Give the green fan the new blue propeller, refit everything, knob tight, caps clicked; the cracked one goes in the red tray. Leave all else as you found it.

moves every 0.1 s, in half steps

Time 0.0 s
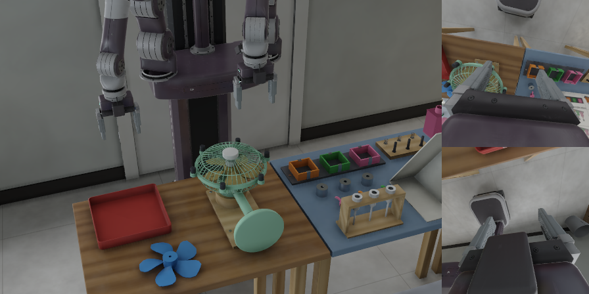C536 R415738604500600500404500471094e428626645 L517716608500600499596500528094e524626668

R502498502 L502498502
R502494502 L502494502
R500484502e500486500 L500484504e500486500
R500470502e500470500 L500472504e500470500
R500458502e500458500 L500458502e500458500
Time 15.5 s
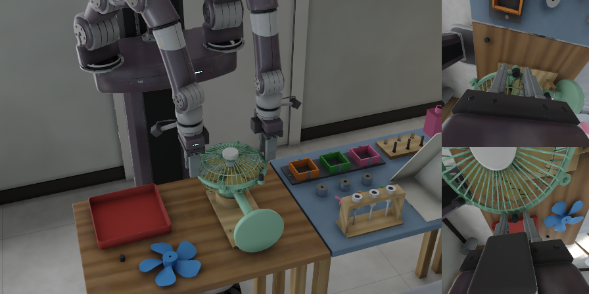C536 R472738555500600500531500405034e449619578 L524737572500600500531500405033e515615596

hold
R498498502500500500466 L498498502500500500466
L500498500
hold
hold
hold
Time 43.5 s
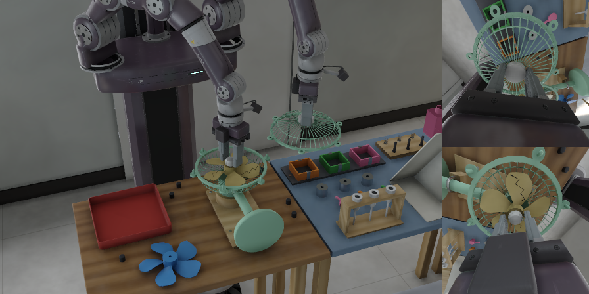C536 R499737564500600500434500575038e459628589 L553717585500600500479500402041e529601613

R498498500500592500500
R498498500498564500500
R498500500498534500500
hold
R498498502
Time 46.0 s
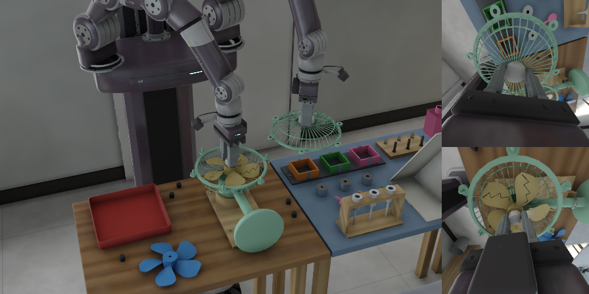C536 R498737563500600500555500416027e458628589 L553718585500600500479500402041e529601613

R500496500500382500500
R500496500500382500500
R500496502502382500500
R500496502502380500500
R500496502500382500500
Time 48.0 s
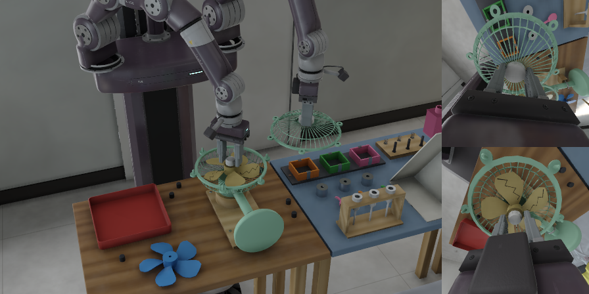C536 R498737563500600500591500458038e458629589 L553718585500600500479500402041e529601613

R496500502500618500500
R494498502500620500500
R496498504500618500500
R496498504500618502500
R498498504500618502500
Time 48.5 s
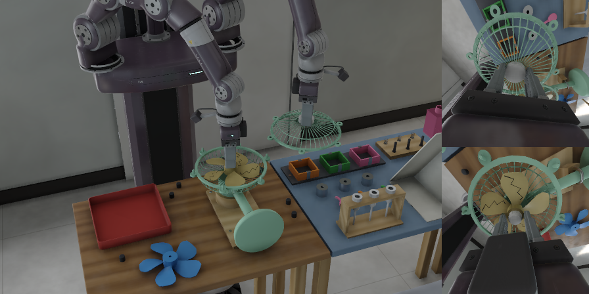C536 R498737563500600500495500400038e458629589 L553718585500600500479500402041e529601613

R498498502500618500500
R498498502500618500500
R498498502500618500500
R500498504498618500500
R500498504498618500500
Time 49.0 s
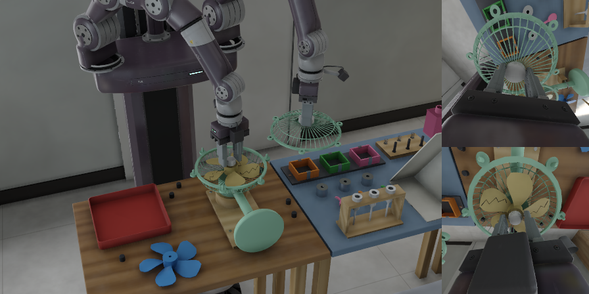C536 R498737564500600500410500457038e458628589 L553718585500600500479500402041e529601613

R500498502500618500500
R498498502500618498500
R498498500498620498500
R500498500500618500500
R500498502500618500500
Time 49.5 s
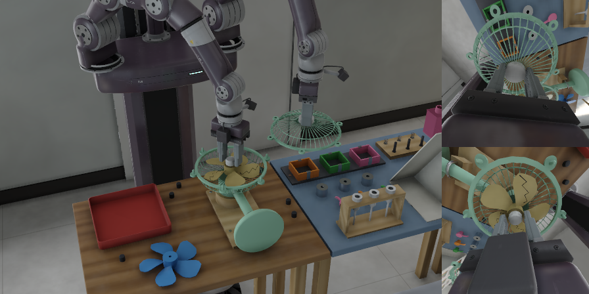C536 R498737564500600500420500560038e458628589 L553718585500600500479500402041e529601613

R500498500500614500500
R500498500500590500500
R498498500500564500500
R498498500498534500500
hold
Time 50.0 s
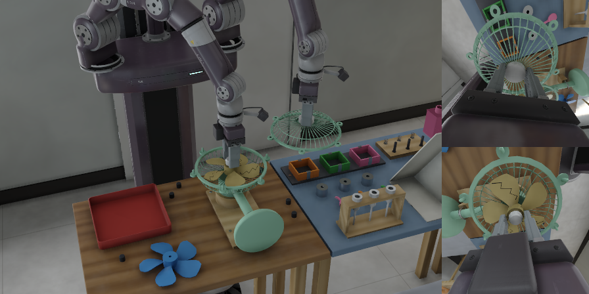C536 R499737563500600500469500595038e458628589 L553718585500600500479500402041e529601613

R498498502
hold
R498498502500496500462
R498498502500482500500
R498498502500462498500
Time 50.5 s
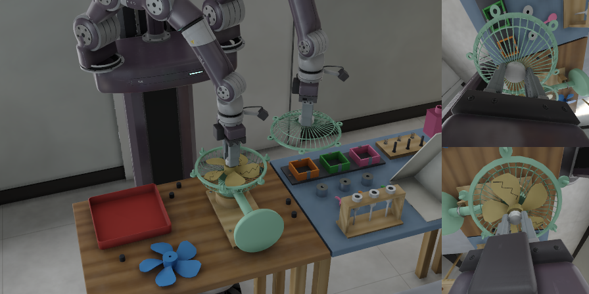C536 R499737563500600500460500592026e459628589 L553718585500600500479500402041e529601613

R496498502500428498500
R496498502500400500500
R496498502500386500500
R496498502500382500500e496506502 Le500500498
R496498502500382500500
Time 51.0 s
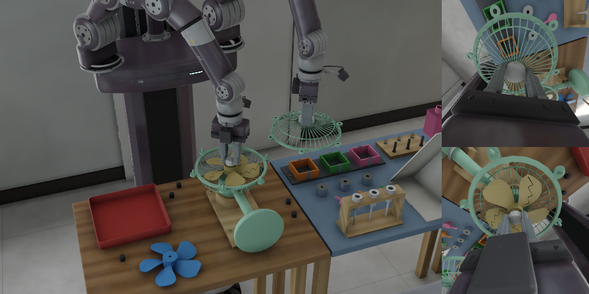C536 R498737564500600500402500522026e458628589 L553718585500600500479500402041e529601613

R496498500500382500500
R496498500500382500500
R496498500500382500500
R496498500502382500500
R496498498502382500500
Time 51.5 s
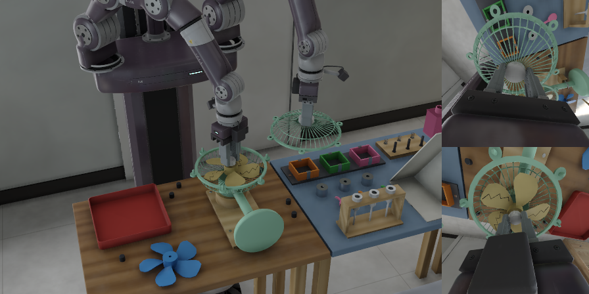C536 R498737564500600500434500425026e458628589 L553718585500600500479500402041e529601613

R496498498500382500500
R498498498500382500500
R498498498500382500500
R498498498500382498500
R498498498500380498500
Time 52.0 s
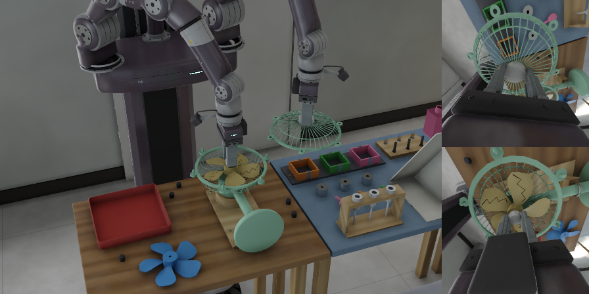C536 R498737563500600500524500403026e458628589 L553718585500600500479500402041e529601613

R500498498500380500500
R500498500500382500500
R500498500500382500500
R500498500500382500500
R500498500500382500500
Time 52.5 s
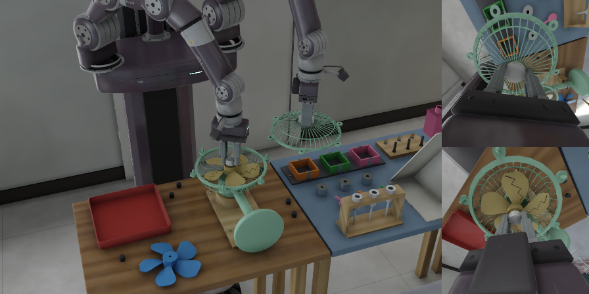C536 R498737563500600500599500487026e458628589 L553718585500600500479500402041e529601613

R500498502500380500500
R500498502500386500500
R500498502500408500500
R498498502500436500500
R498498502500466500500
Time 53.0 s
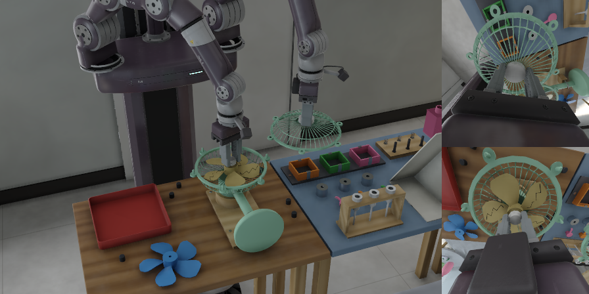C536 R499737563500600500578500563026e458628589 L553718585500600500479500402041e529601613

R498498502500488500500
hold
hold
R498498502500518500512
R498498500500540500500
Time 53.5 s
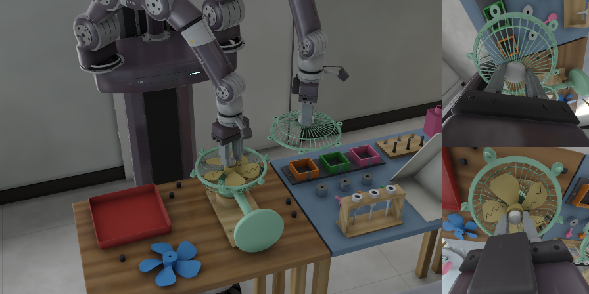C536 R499737563500600500579500561032e458628589 L553718585500600500479500402041e529601613

R498498500500574500500
R496498500500600500500
R494498500500614500500
R496498502500618500500
R496498502500618500500e496506502 Le500500498
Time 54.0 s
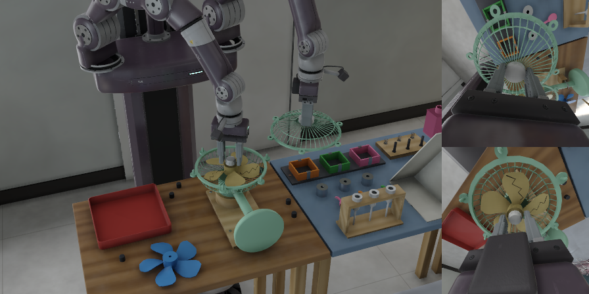C536 R498736563500600500595500468038e458628589 L553718585500600500479500402041e529601613

R496498502500620500500
R496498502500620500500
R496500502500618500500
R496500502500618502500
R496498504500618502500
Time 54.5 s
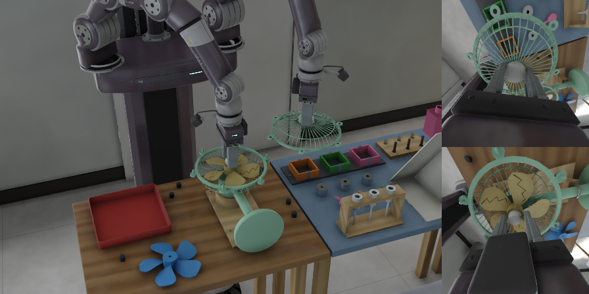C536 R498737563500600500517500401038e458629589 L553718585500600500479500402041e529601613

R498498504500618500500
R498498504498618500500
R498498502500618500500
R498498502500618500500
R498498502500618500500
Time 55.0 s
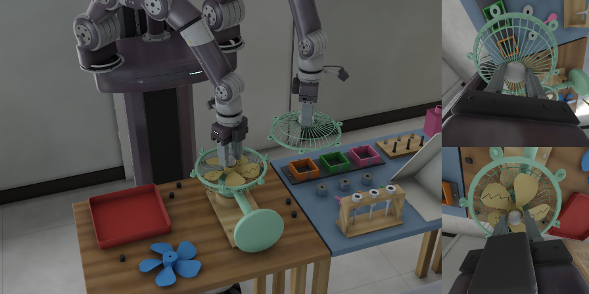C536 R498737563500600500421500439038e458628589 L553718585500600500479500402041e529601613

R500498504500618500500
R500498502500618500500
R500498502500616500500
R500498502498616500500
R500498502498618500500
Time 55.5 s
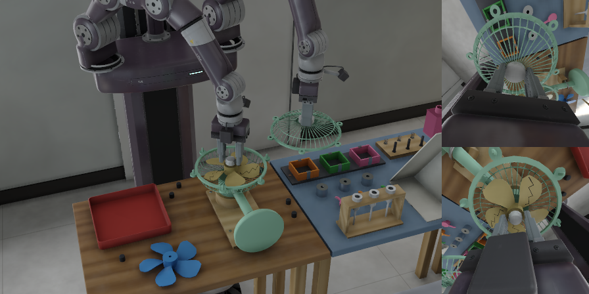C536 R498737564500600500405500530038e458628589 L553718585500600500479500402041e529601613

R498498500500620500500
R498498500500614500500
R498498500500590500500
R500498500500566500500
R498498500498534500500
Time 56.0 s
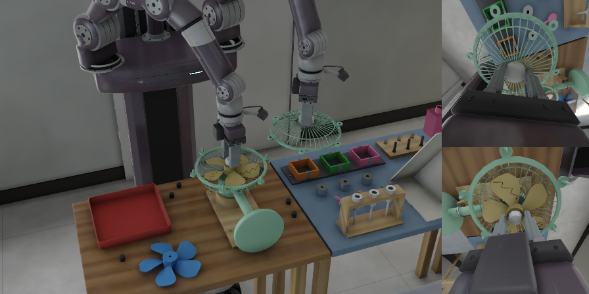C536 R499737563500600501467499594038e458628589 L553718585500600500479500402041e529601613

R498498500498512500500
R498498502
hold
R498498502500496500462
R498498502500482498500
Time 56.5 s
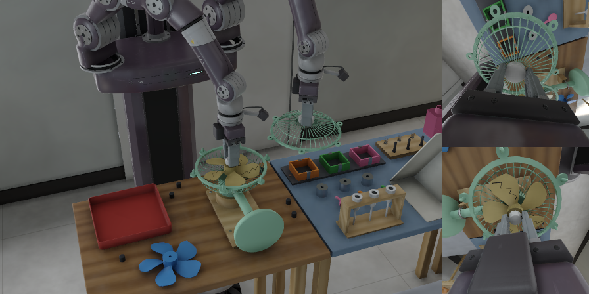C536 R499737563500600500466500594027e458628589 L553718585500600500479500402041e529601613

R498498502500462498500
R496498502500428500500
R496498502500398500500
R496498502500384500500
R496498502500384500500
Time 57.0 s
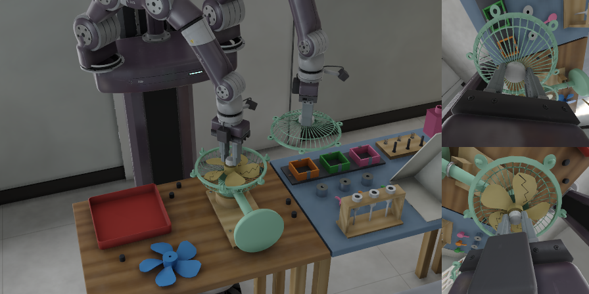C536 R499736564500600500410500543026e458628589 L553718586500600500479500402041e529601613

R496496502500382500500
R496496500502380500500e494504502 Le500500498
R496496500502380500500
R496496500500382498500
R496496500500382498500
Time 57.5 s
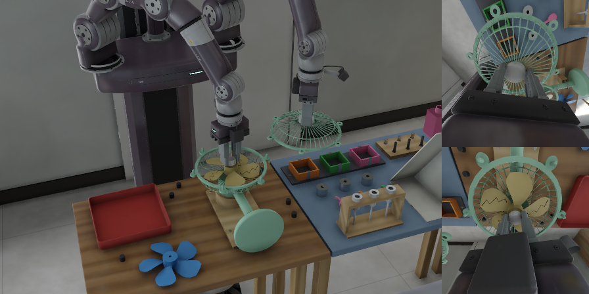C536 R498736564500600500420500440026e458628589 L553718585500600500479500402041e529601613

R496496498500382498500
R496496498500382498500
R498496498500382498500
R498494498500382500500
R498494498500382500500
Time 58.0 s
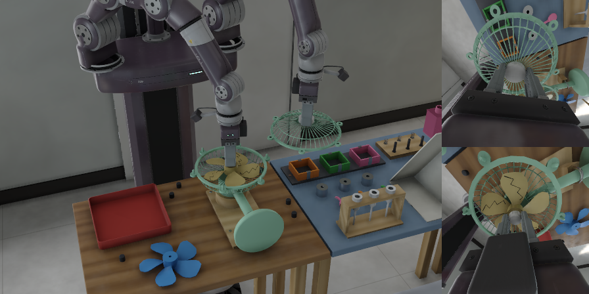C536 R498736563500600500515500401026e458628589 L553718585500600500479500402041e529601613

R500494498500382500500
R500494498500382498500
R500494500502382498500
R500494500502382500500
R500494500500382500500
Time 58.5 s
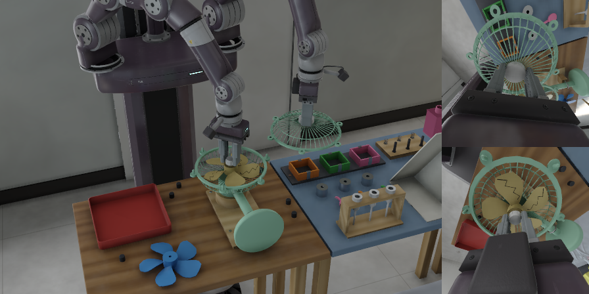C536 R498736563500600500594500466026e458628589 L553718585500600500479500402041e529601613

R500494500500382500500
R500494500500382500500
R500492502500386498500
R500492502500408498500
R500492502500434500500
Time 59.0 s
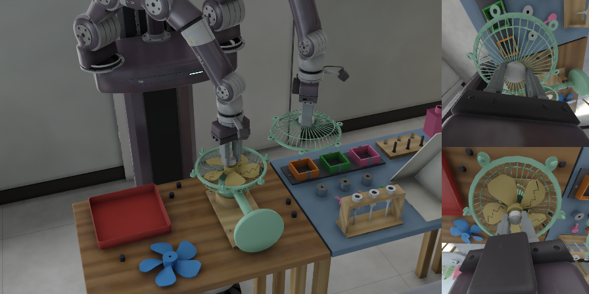C536 R499736563500600500582500557026e458628589 L553718585500600500479500402041e529601613

R498494502500466500500
R498498502500488500500
hold
hold
R496488502
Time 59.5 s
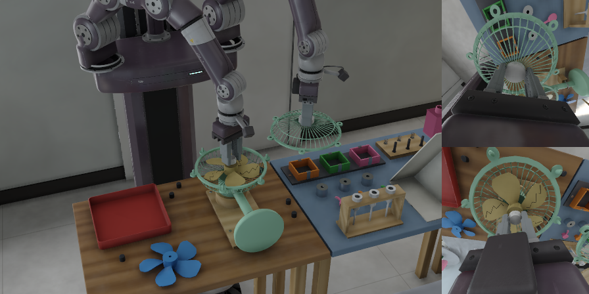C536 R499735563500600500576500565026e458628589 L553718585500600500479500402041e529601613

R494476498500504498500
R482468484500516500500
R465466465500532500500
R441466439500552500500
R425472419500568500500
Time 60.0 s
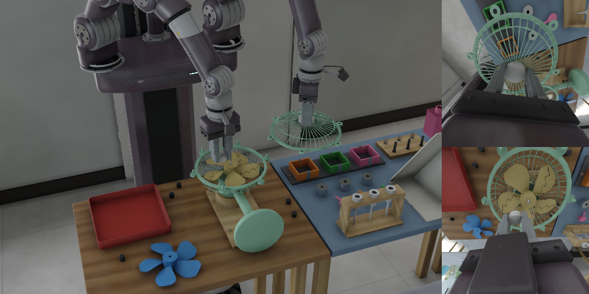C536 R490727553501600500591499540026e452622586 L553718586500600500479500402041e529601613

R420496415500572502500
R421526419500572502500
R433564431498574502500
R447594443498574502500
R463614459498576502500
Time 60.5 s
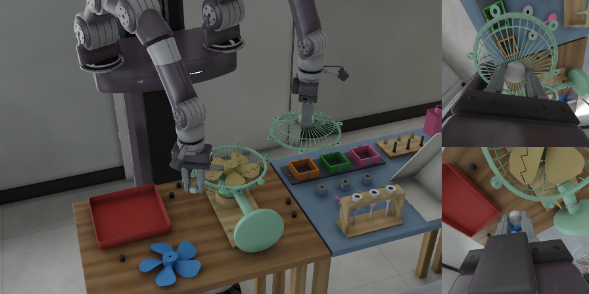C536 R473742535500600501597500475026e445630573 L553718585500600500479500402041e529601613

R474622474498576500500
R484624488498574500500
R490616494498568500500
R494588500498546500500
R498554502496522500500
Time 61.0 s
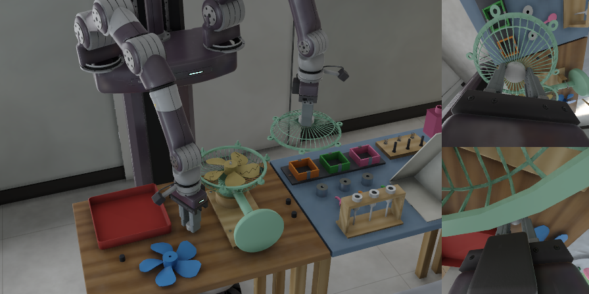C536 R470768532500600501570501429026e446654565 L553718585500600500479500402041e529601613

R498524502
hold
hold
hold
R498500502500500500528
hold
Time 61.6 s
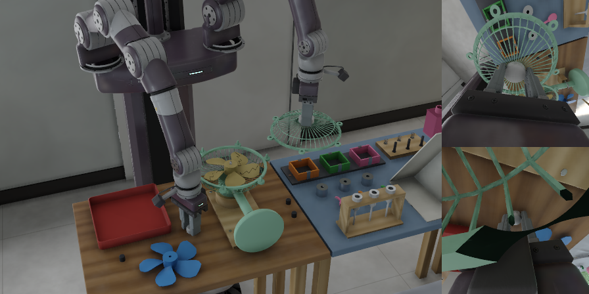C536 R470771532500600500568500427035e446657565 L553718585500600500479500402041e529601613

hold
hold
R500494502
R500476502
R498452502
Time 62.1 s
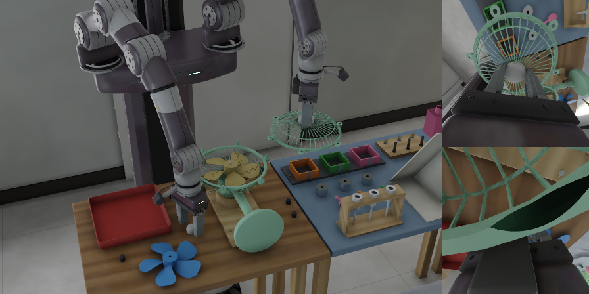C536 R470769532500600500568500427054e446655565 L553718585500600500479500402041e529601613

R500418504
R506392510
R518380522
R527380534502500500500
R543394553
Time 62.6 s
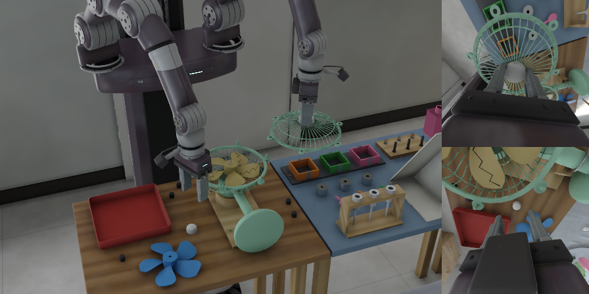C536 R475740537501600499568499427054e445633572 L553718586500600500479500402041e529601613

R557412569
R570442585
R578472593
R574502587
R563524575
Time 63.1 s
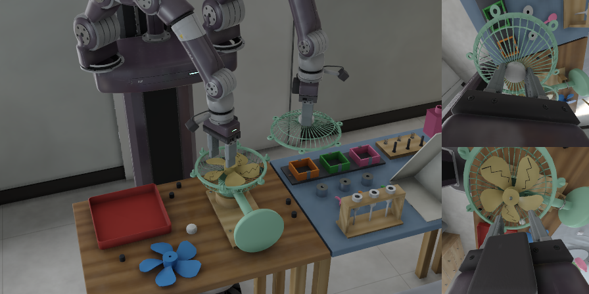C536 R494731559500600500568500427054e454624586 L553718586500600500479500402041e529601613

R537536549
R516540522
R502536506
R498528502
R498514502
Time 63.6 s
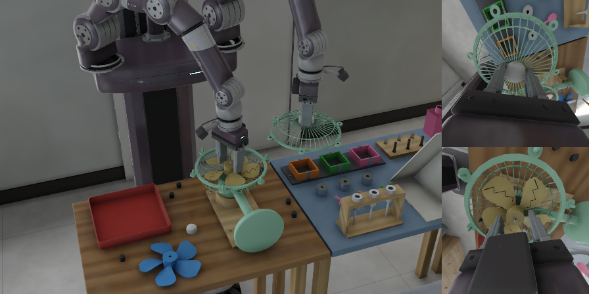C536 R498740563500600500568500427054e459630588 L553718585500600500479500402041e529601613

R498504502
hold
hold
R498498502500500500460
R498498502500500500460
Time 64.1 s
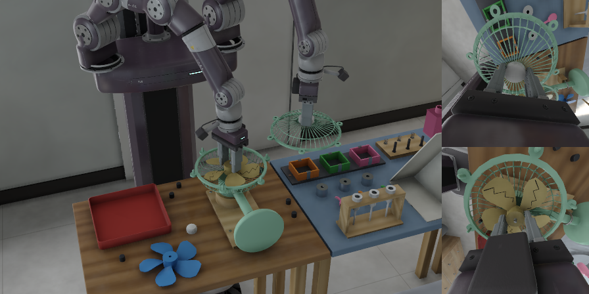C536 R498741563500600500568500427037e459631588 L553718585500600500479500402041e529601613

R498498500500500500460
R498498500
hold
hold
R498484502
R498470502
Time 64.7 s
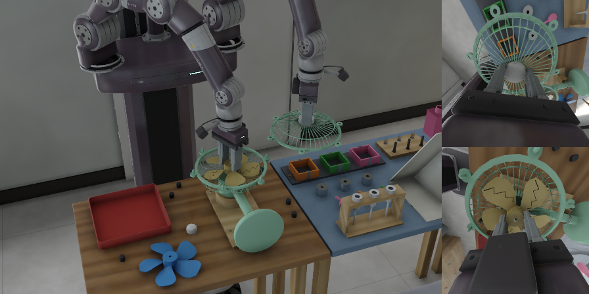C536 R498739563500600500568500427036e459630588 L553718585500600500479500402041e529601613

R498464502
R498462500
R496462500
R490462500
R466466493
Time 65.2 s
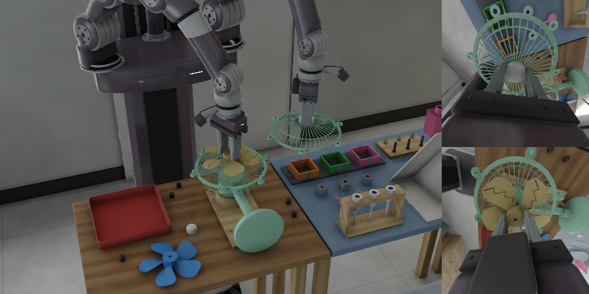C536 R497729563500600500568500427036e456623590 L553718585500600500479500402041e529601613

R438468487
R406476478
R386484474
R376496472
R376504472
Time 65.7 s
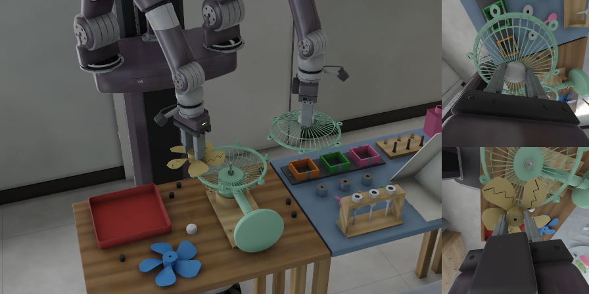C536 R471726556501600501568500427036e442614587 L553717585500600500479500402041e529601613

R376514472
R378522474
R380534474e444514473 Le500498500
R386546474
R394562476
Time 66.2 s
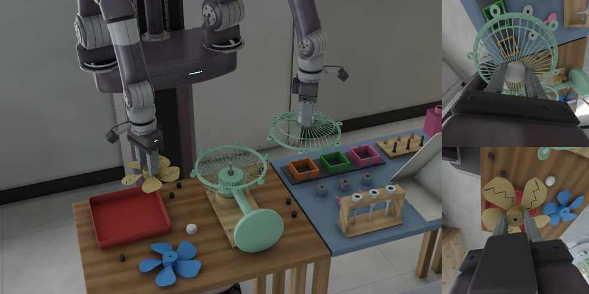C536 R440734549501600501568500427036e427615580 L553718586500600500479500402041e529601613

R406576478
R428586485498500500500
R452586491
R474564496
R488538500
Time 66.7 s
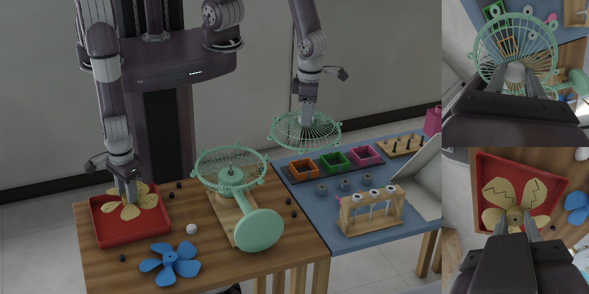C536 R427754546501600500568500427036e420630569 L553717585500600500479500402041e529601613

R496520502
R498514502
R500508500
R498504502
hold
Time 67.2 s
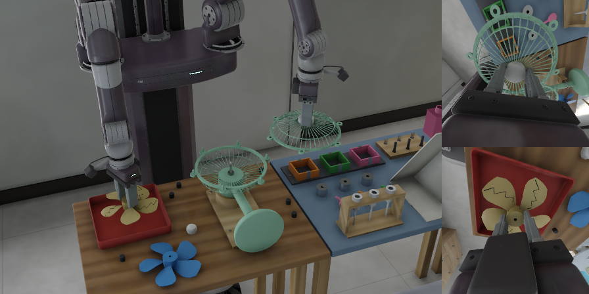C536 R426757546500600500568500427036e420633567 L553718585500600500479500402041e529601613

hold
hold
R494512500
R490526498
R492534498
R496532500
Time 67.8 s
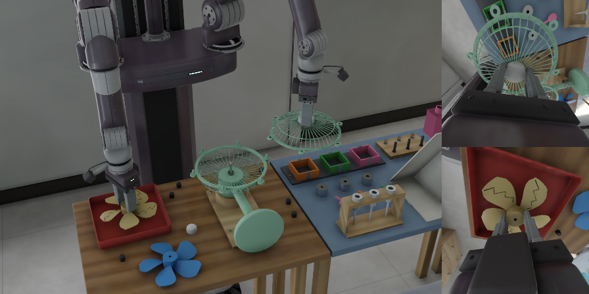C536 R425762546500600500568500427036e420637565 L553717585500600500479500402041e529601613

R498526500
R500520502
R500510502
hold
hold
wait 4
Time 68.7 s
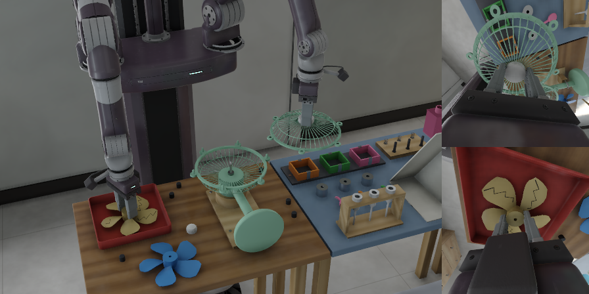C536 R425766546500600500568500427036e420642564 L553717585500600500479500402041e529601613

hold
R500500500500500500518
hold
hold
hold
R498488502
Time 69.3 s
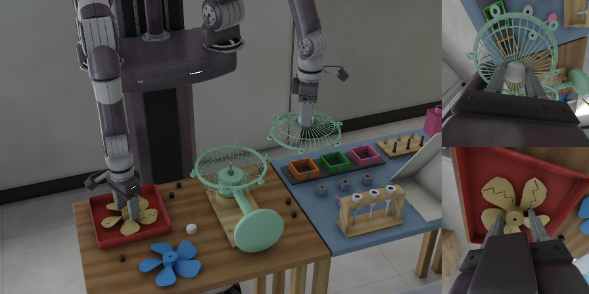C536 R425766545500600500568500427054e420642564 L553718585500600500479500402041e529601613

R498472502
R504468494
R516476480
R533486457
R551490431
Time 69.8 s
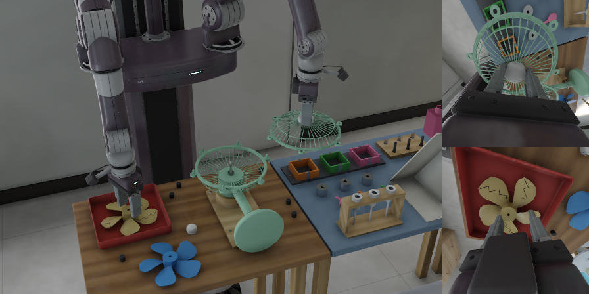C536 R429761541500600500568500427054e422638564 L553717586500600500479500402041e529601613

R566490415
R572490407
R572492407498500500500
R572494405
R568494407
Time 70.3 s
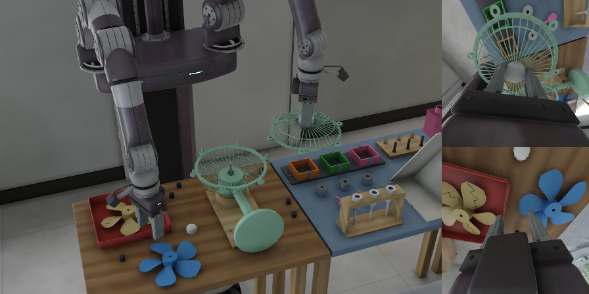C536 R447759517499600500568501427054e430648558 L553717585500600500479500402041e529601613

R566494411
R553500431
R533506459
R512508482
R502504494
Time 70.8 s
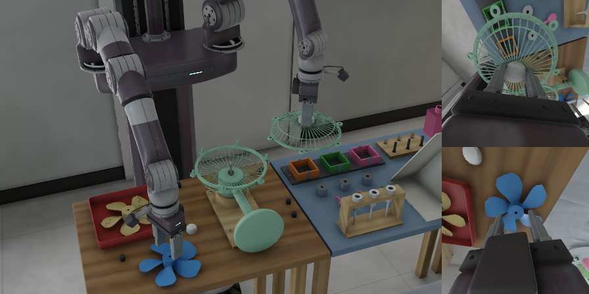C536 R458760501500600500568501427054e435663554 L553718585500600500479500402041e529601613

hold
hold
hold
hold
R498516502
R498532502
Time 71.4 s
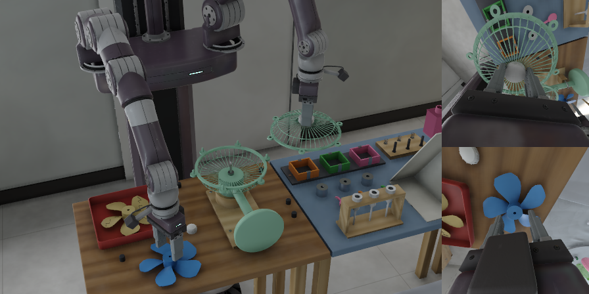C536 R458761501500600500568500427054e435664553 L553717585500600500479500402041e529601613

R498536502
R500526502
R500514502
R498504502
R498498502
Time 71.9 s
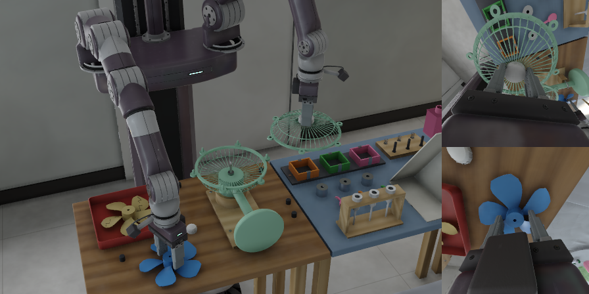C536 R459767501500600500568500427054e435670554 L553718585500600500479500402041e529601613

hold
R498498502500500500460
R498498502500500500460
R498498502500500500460
hold
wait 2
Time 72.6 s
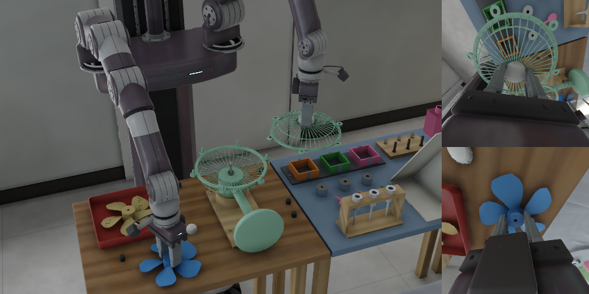C536 R458767501500600500568500427036e435670554 L553718585500600500479500402041e529601613

R500468502e504464494 Le500502498
R502436504e506430492 Le500502498
R508406514
R513392528
R525388546
